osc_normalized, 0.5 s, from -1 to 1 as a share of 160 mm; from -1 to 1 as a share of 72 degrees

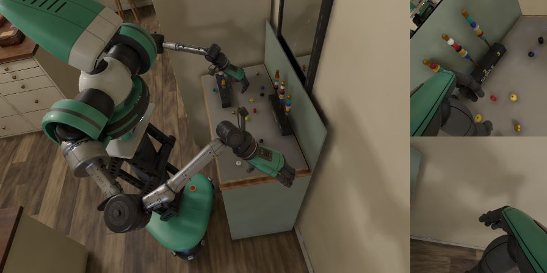R 578 -173 1158, 0 0 -100, 100 0 0, 96, tips 15 -12 123, 21 106 124, 4 106 125, -13 107 122, -28 104 102. L 386 365 984, 0 0 -100, -100 4 0, 41, tips 15 -19 125, 24 -75 125, 7 -75 125, -10 -40 66, -22 -39 59. Base. Camera 580 -575 1865, -25 57 -78, 96 23 -14

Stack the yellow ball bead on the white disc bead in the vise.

[0.000, 0.000, 0.000, 0.000, 0.000, 0.000, -1.00, 0.000, 0.000, 0.000, 0.000, 0.000, 0.000, 0.000, 0.000, 0.000, 0.000, 0.000, 0.000, 0.000, 0.000, 0.000, 0.242, -0.203, -0.591, 0.002, 0.001, 0.028, 0.13, 0.000, 0.000, 0.000, 0.000, 0.000, 0.000, 0.000, 0.000, 0.000, 0.000, 0.000, 0.000, 0.000, 0.000, 0.000, 0.000, 0.000, 0.000]
